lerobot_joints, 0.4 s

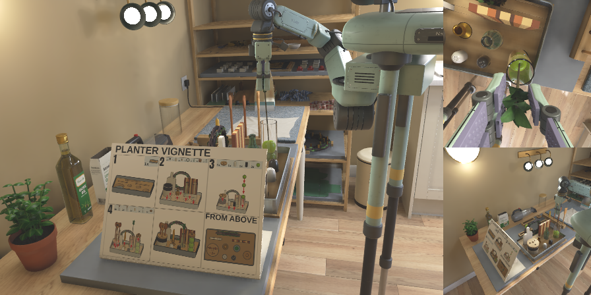R joints 63 115 -48 116 -49 111 -143, 533 28 343, 3 -1 -100, 55 -84 2, 25. Torso joints 617. Base. Camera -116 1152 625, 56 -74 -37, -81 -58 -7
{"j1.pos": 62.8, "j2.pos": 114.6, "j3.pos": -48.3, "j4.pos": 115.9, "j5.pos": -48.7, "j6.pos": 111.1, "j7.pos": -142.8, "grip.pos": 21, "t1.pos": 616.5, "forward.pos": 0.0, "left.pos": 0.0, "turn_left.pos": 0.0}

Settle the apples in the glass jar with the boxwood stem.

{"j1.pos": 62.8, "j2.pos": 114.7, "j3.pos": -47.9, "j4.pos": 115.6, "j5.pos": -48.4, "j6.pos": 111.2, "j7.pos": -142.6, "grip.pos": 11, "t1.pos": 616.6, "forward.pos": 0.0, "left.pos": 0.1, "turn_left.pos": 0.0}
